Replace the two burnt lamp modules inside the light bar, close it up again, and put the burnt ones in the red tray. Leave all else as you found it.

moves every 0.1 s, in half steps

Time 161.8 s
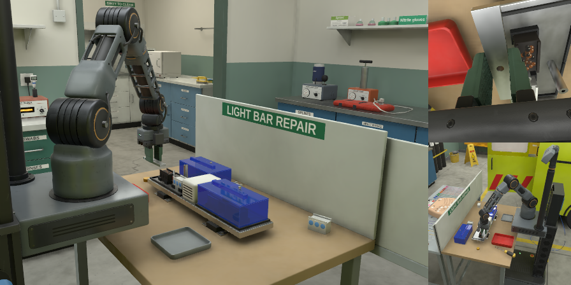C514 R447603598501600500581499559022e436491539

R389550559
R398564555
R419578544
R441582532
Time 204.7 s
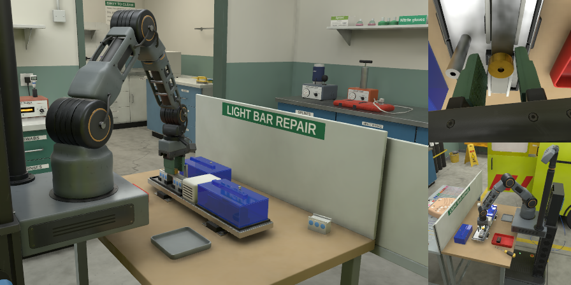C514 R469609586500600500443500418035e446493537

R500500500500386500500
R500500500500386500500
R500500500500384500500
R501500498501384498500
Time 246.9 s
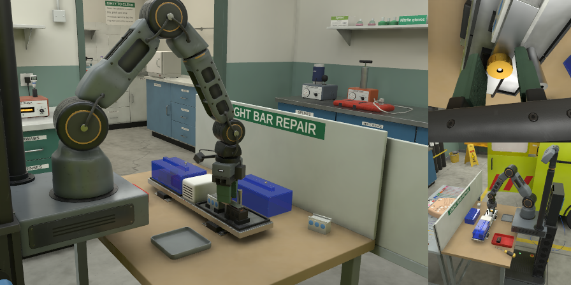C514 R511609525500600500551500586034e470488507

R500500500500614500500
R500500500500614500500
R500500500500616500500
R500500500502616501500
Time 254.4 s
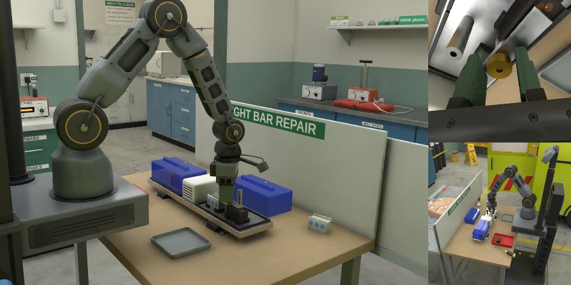C514 R511609525500600500476500403035e470487507

R500500500502614501500
R500500500500614500500
R500500500500616500500
R500500500500616500500
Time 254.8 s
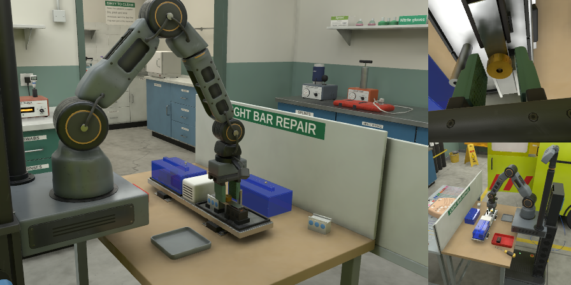C514 R511609525500600500417500445035e469487507

R500500500502614501500
R500500500502614501485
R500500500500616500500
R500500500500608500500
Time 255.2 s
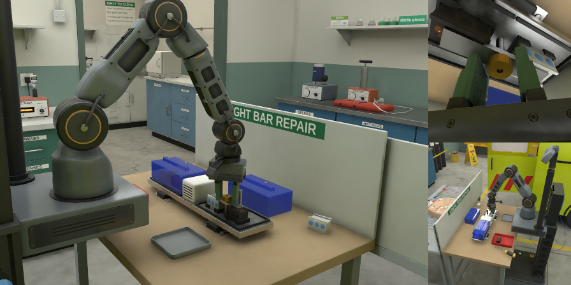C514 R511609525500600500407500535035e470487507

R500500500500568500500
hold
hold
R500500500500500500500
R500500500500500500494
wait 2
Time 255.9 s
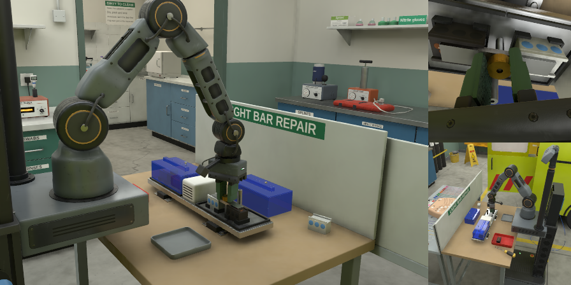C514 R511609525500600500416500554024e470487507

R500500500500454500500
R500500500500406500500
R500500500500386500500
R500500500500386500500
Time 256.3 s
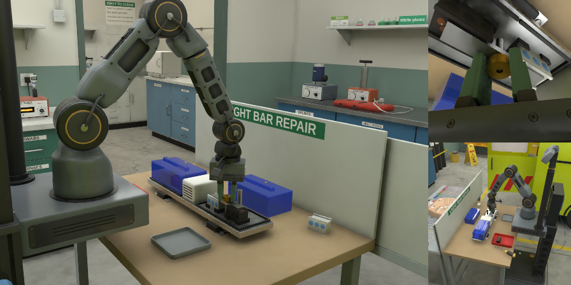C514 R511609525500600500400500502023e470487507

R500500500500386500500
R500500500500386500500
R500500500498386499500
R500500500498386499500
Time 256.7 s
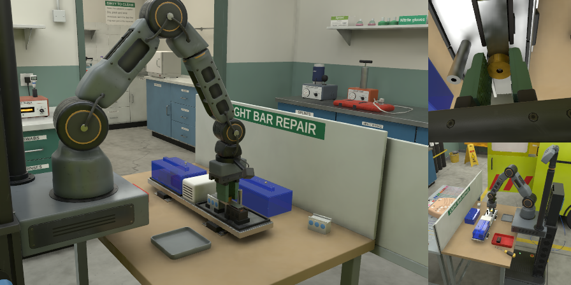C514 R511609525500600500424500435023e470487507

R500500500500384500500
R500500500500384500500
R500500500500386500500
R498500499500386500500
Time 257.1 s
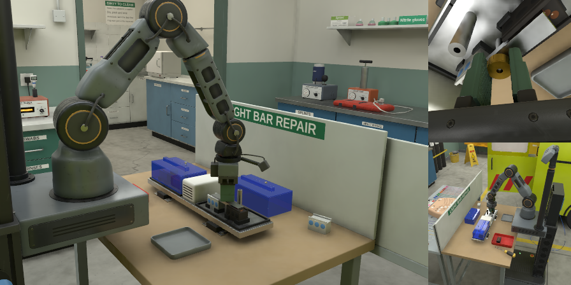C514 R511609525500600500499500400023e470488507

R498500499501386498500
R498500499501386498500
R498500499498386499500
R498500499498386499500
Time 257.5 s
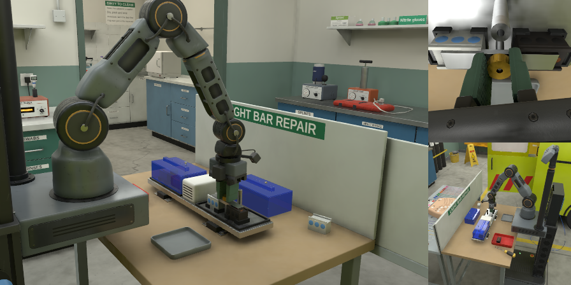C514 R511609526500600500573500432024e470487507

R499500497498384499500
R499500497498384499500
R501500498498386499500
R501500498499386497500
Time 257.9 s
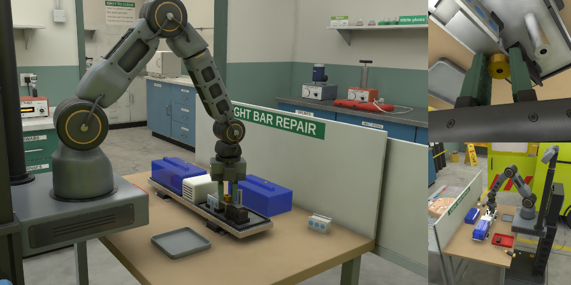C514 R511609526500600500599500510023e470487507

R501500498501386498500
R501500498501386498500
R501500498499386497500
R501500498499384497500
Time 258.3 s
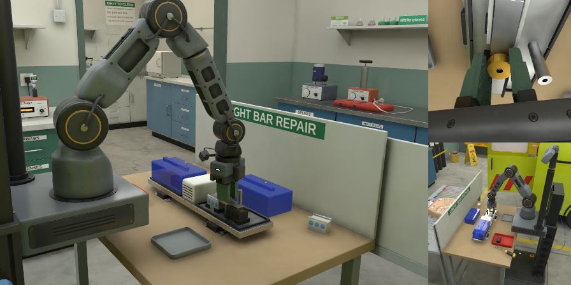C514 R511609525500600500550500586024e470487507

R501500498501384498500
R501500498500392500511
R501500498500430500500
R501500498501478498500
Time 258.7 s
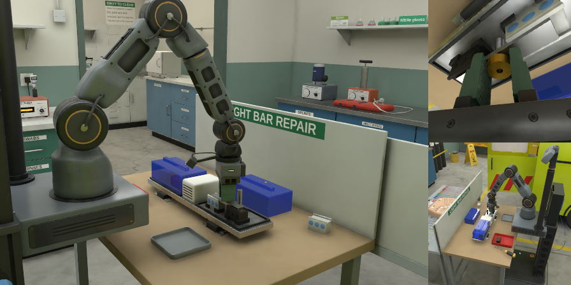C514 R511609525499600500481500598029e470487507

R500500500500540500500
R500498500500588500500
R502500501500612500500
R500500500500616500500
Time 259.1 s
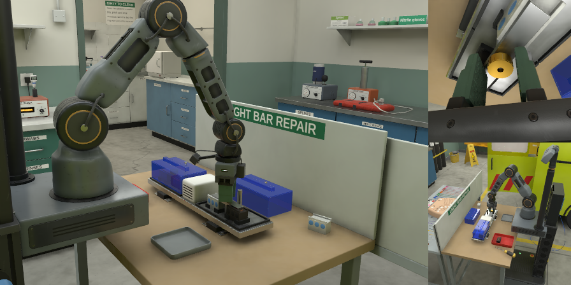C514 R511609525500600500532500595035e469487507

R500500500500614500500
R500500500500614500500
R500500500500616500500
R500500500502616501500
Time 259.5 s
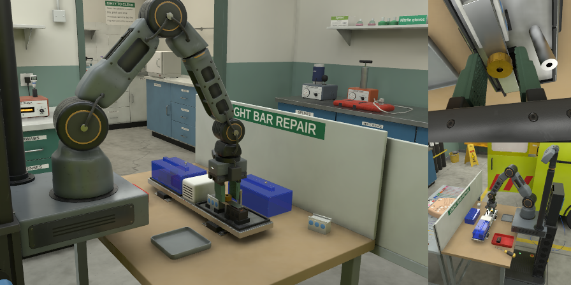C514 R511609525500600500592500539035e469487507

R500500500502614501500
R500500500500614500500
R500500500499614502500
R499500502502614501500
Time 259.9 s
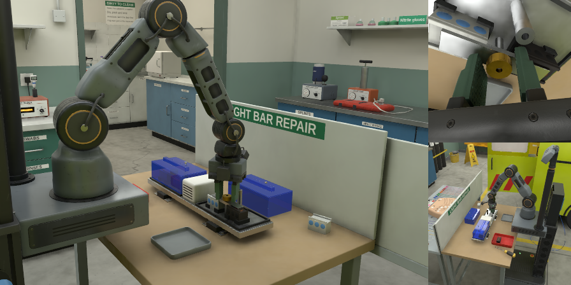C514 R511609525500600500590500457035e469487507

R500500500502616501500
R500500500500616500500
R500500500500614500500
R500500500500614500500
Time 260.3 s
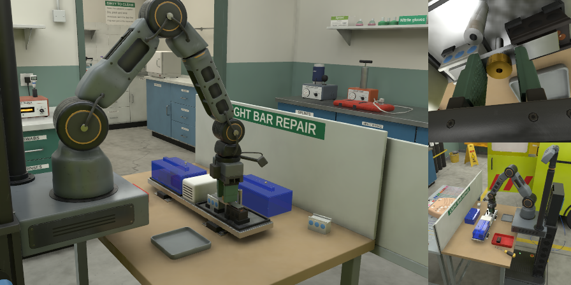C514 R511609525500600500538500407035e469487507

R500498500502614501500
R500500500502616501500
R500500500500616500500
R500500500499614502500
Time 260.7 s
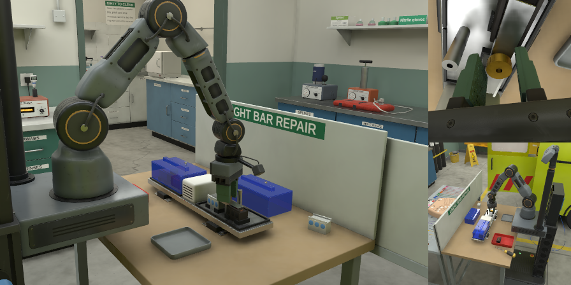C514 R511609525500600500446500416035e469487507

R500500500502614501500
R500500500502614501500
R500500500500614500500
R500500500500614500485
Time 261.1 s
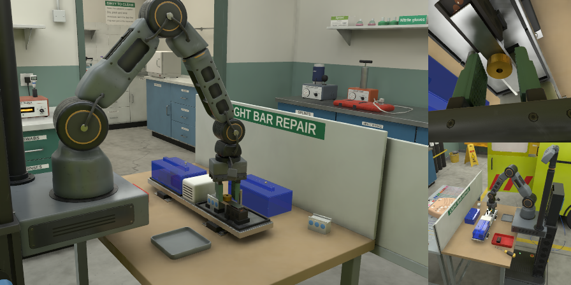C514 R511609525500600500401500484035e469487507

R500500500500616500500
R500500500500608500500
R500500500500568500500
hold
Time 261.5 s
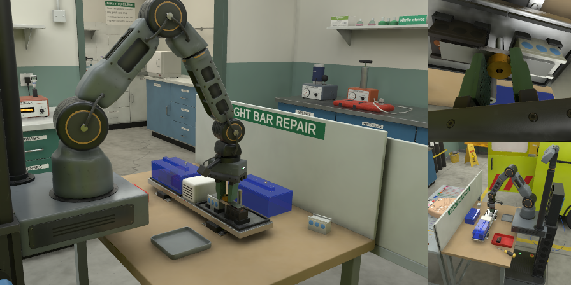C514 R511609525500600500413500550025e469487507

R500500500500504500500
R500500500500500500494
hold
hold
R500500500500454500500
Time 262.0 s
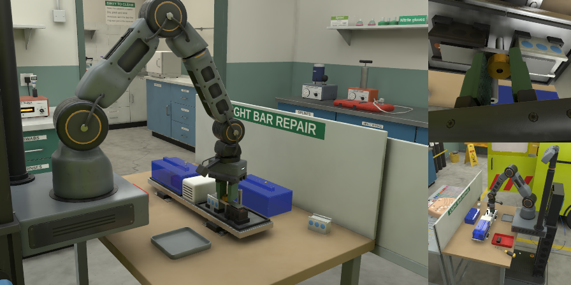C514 R511609525500600500416500554024e469487507

R500500500500406500500
R500500500500386500500
R500500500500386500500
R500500500500386500500
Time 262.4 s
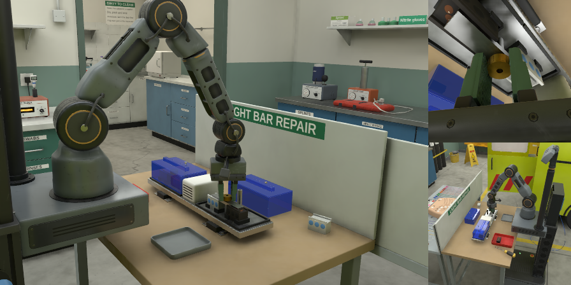C514 R511609525500600500402500482024e469487507

R500500500500386500500
R500500500498386499500
R500500500499386497500
R500500500500384500500
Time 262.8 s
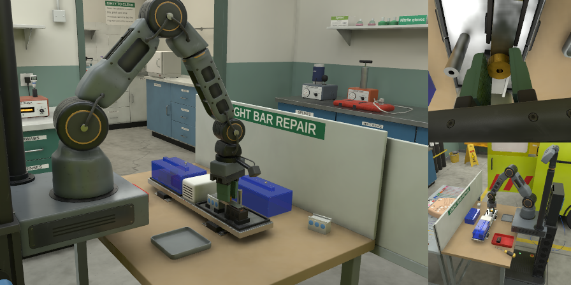C514 R511609525500600500448500415024e469487507

R500500500500384500500
R500500500500386500500
R498500499500386500500
R498500499500386500500
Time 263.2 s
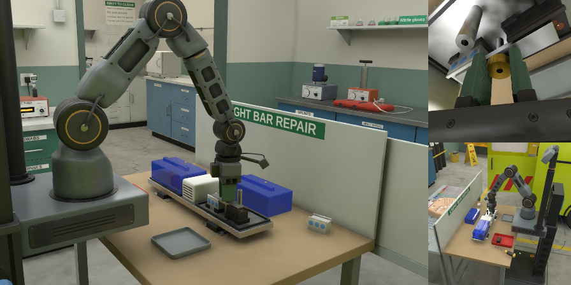C514 R511609525500600500530500405024e469487507

R498500499498386499500
R498500499500386500500
R498500499500384500500
R499500497499386497500
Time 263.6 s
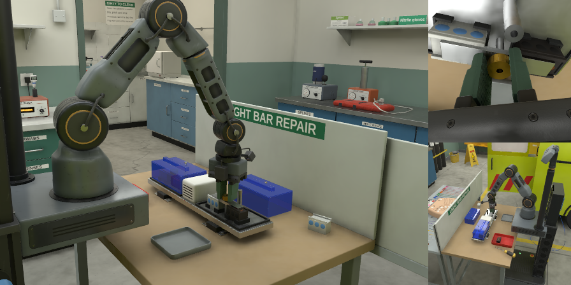C514 R511609526500600500591500459024e469487507

R499500497498386499500
R501500498498386499500
R501500498500384500500
R501500498500386500500
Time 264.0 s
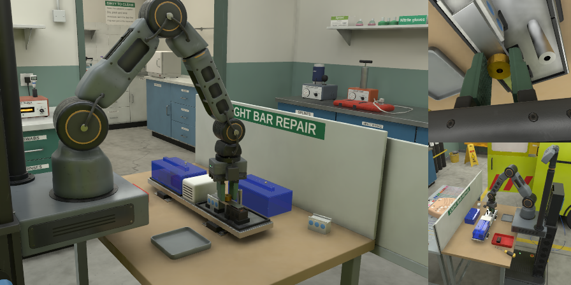C514 R511609526500600500591500540024e469487507

R501500498499386497500
R501500498499386497500
R501500498500384500500
R501500498500384500500
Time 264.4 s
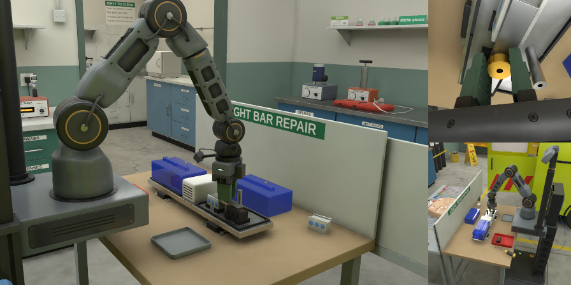C514 R511609525500600500531500595024e469487507

R501500498501394498511
R501500498501430498500
R501500498500478500500
R501500498500540500500
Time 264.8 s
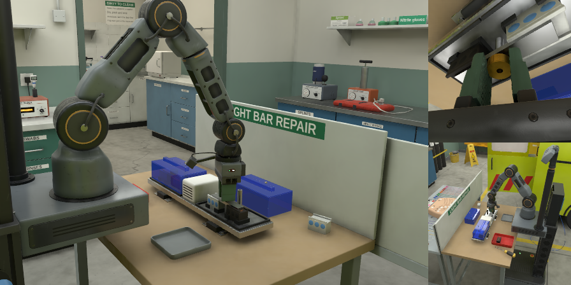C514 R511609525500600500480500598024e469487507

R501500498500590500500
R500498500500614500500
R499498502500618500500
R500500500500616500500
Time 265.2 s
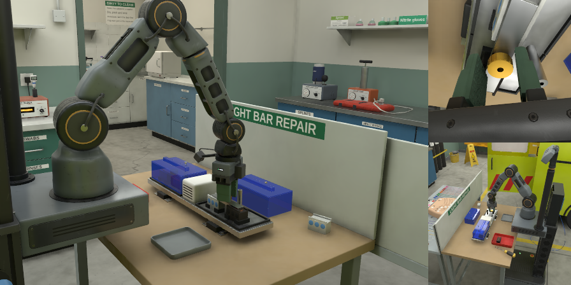C514 R511609525500600500552500585035e469487507

R500500500500616500500
R502500501500616500500
R500500500500616500500
R500500500502616501500
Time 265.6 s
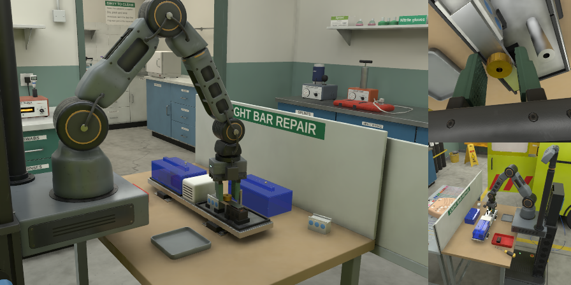C514 R511609525500600500599500517035e469487507

R500500500502616501500
R500500500500616500500
R500500500500616500500
R500500500502616501500
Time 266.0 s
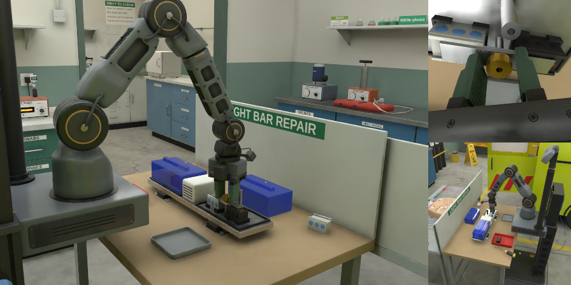C514 R511609525500600500578500437035e469487507

R500500500502616501500
R500500500499616502500
R500500500499616502500
R500500500500616500500
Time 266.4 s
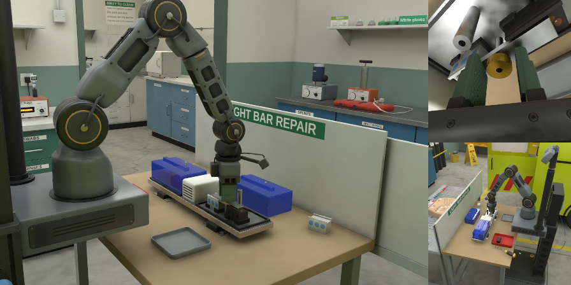C514 R511609525500600500503500400035e469487507

R500500500500618500500
R500500500502618501500
R500500500502616501485
R500500500500616500500
